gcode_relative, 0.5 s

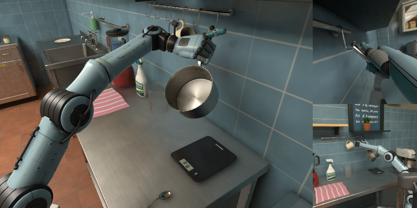R 732 644 375, 79 28 -55, 56 -69 45, 0, tips 75 115 93, 26 41 74, 7 46 65, -14 47 65, -34 52 85. Camera 700 -144 623, -23 83 -51, 97 24 -4

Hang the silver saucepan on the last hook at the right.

G91 G1 X10.7 Y23.7 Z-2.6 A14.6 B-5.1 C-4.7 S0.0
